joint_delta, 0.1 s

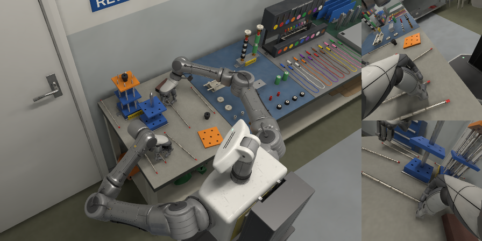R joints 71 49 -61 69 119 -76 -50, 704 -217 1, -20 2 -98, 14 99 0, 0, tips 18 41 121, 19 60 122, 7 47 77, -10 43 69. L joints 52 36 -40 127 90 -92 -1, 449 37 26, -19 16 -97, 9 99 14, 5, tips 17 -35 123, 18 -66 124, 7 -47 80, -11 -43 71. Torso joints 567. Base. Camera -240 538 1362, 47 -42 -78, -65 -76 1

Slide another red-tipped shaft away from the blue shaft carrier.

R499499499498500500499500t500504499i500497500m500500499r500501498 L500500500499500500500499t501500500i500500500m500500500r500500500 B500500500
